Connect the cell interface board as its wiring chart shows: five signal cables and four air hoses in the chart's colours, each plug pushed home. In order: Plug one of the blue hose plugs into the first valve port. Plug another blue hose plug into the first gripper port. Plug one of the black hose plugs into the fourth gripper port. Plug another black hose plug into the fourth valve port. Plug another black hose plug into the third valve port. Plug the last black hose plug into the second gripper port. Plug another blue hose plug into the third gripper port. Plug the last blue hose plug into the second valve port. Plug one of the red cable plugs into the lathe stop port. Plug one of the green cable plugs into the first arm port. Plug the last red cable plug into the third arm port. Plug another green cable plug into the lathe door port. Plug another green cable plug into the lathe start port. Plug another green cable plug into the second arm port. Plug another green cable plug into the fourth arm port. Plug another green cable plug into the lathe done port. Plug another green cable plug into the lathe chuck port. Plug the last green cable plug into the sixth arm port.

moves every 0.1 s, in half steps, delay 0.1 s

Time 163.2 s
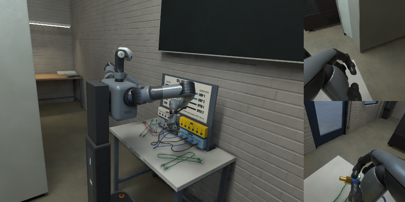C516 R558650564540590481443508418000t516534607i525555609m506545564r486543556e560562522 L455649706494586550580475554008t517471607i525436608m506457574r487460567e409558691

R483522588496466488500t504512494i499489493
R488520566499474491500t504514493i499487492
R492512533500486496500t504516491i499486490
R497504507t504515492i499486491
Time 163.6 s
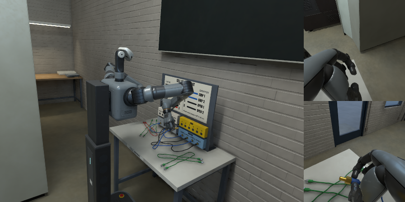C516 R555654581550586488464509407000t517534608i525555609m506545563r486543556e561565544 L455649706493587550580475554008t517471607i525436608m506457574r487460567e409558691

Rt504513493i499488492
R501500498t503508496i499492495
hold
hold
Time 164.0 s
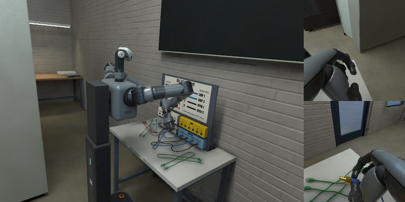C516 R556654581551586489464509407000t517533608i525555609m506545563r486543556e561566546 L455649706494586550580475554008t517471607i525436608m506457574r487460567e409558691

B500500506
B500500517
B500500530
R497500503 L496500500 B500500542
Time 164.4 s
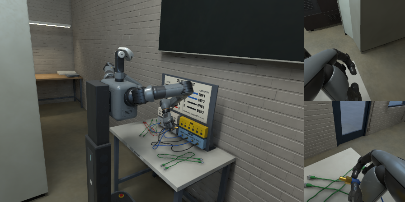C516 R555654585551586490467509406000t517533608i525555609m506545563r486543556e562566548 L451649706492586550579475556008t517471607i525436608m506457574r487460567e407558690

L495502502 B500500552
R497498503 B500500560
R499498502 L497500501 B500500567
R500500500500498500500 B500500572
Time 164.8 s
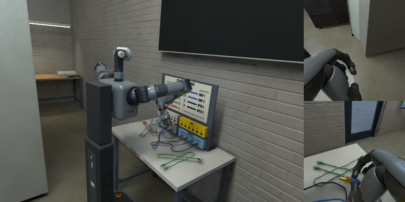C516 R550654604552586498483509402000t517533607i525555609m506545563r486543556e563566566 L428649706484587548569475568008t517471607i525436608m506457574r487460567e389558684

B500500576
L498500499 B500500578
B500500578
B500500576
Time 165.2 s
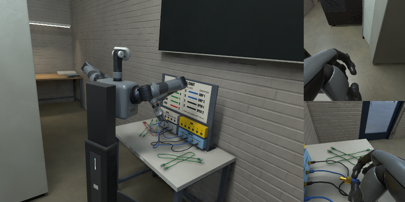C516 R539654628551586511506509401000t517533607i525555609m506545563r486543556e560566594 L396649700474587543551475582008t517471607i525436608m506457574r487460567e364558669

B500500572
B500500566
B500500558
B500500549
